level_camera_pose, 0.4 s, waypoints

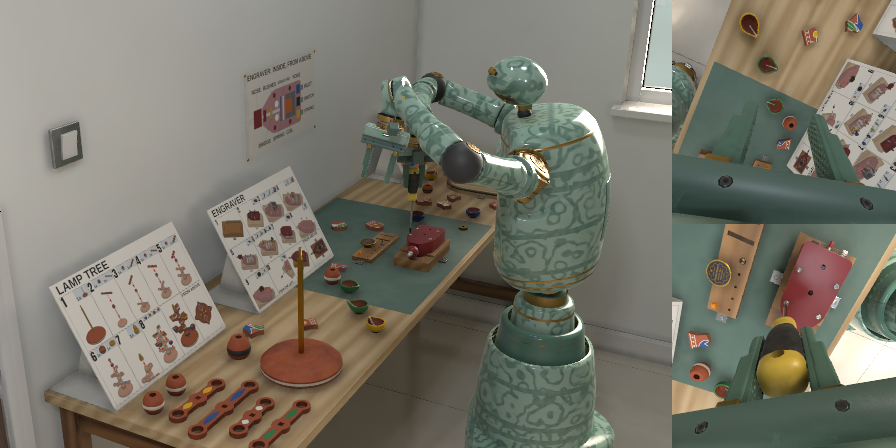R 228 839 2392, -2 100 6, 99 1 14, 31. L 104 704 2065, -24 96 -14, -95 -20 22, 48. Base. Camera 1079, 0 38 93, 100 -1 0
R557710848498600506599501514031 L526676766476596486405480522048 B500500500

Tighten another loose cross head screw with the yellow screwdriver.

R557710848493600503550501587000
